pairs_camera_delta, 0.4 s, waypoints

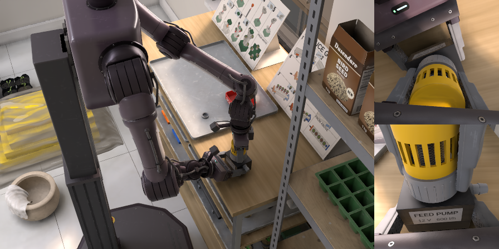R 177 136 1825, 81 -8 58, 50 62 -61, 80. L 180 96 1787, 3 68 73, -4 -73 68, 57. Base. Camera 1454, -3 -69 -73

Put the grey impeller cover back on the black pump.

R: position x=+0 y=-1 z=-1 rotation rx=+0.1 ry=+0.0 rz=-0.1 grip=-13 | L: position x=-1 y=+1 z=-1 rotation rx=+1.3 ry=+34.0 rz=+36.4 grip=-12 | base forward=+0 left=+0 turn_left=+0.0
